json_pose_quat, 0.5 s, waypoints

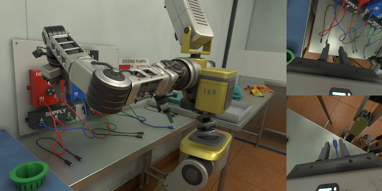R 206 -192 57, -40 -30 -87, -60 80 0, 30. L 355 416 279, 26 -30 -92, 1 -95 31, 31. Base. Camera -264 831 460, 54 -81 -24, -82 -57 8
{"right": {"position": [0.206, -0.192, 0.057], "rotation": [0.245, 0.306, -0.917, 0.081], "gripper": 0.030}, "left": {"position": [0.355, 0.416, 0.279], "rotation": [0.156, 0.979, 0.023, 0.129], "gripper": 0.031}, "base": [0.000, 0.000, 0.000]}

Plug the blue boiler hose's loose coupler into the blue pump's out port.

{"right": {"position": [0.206, -0.192, 0.016], "rotation": [0.244, 0.299, -0.919, 0.080]}}
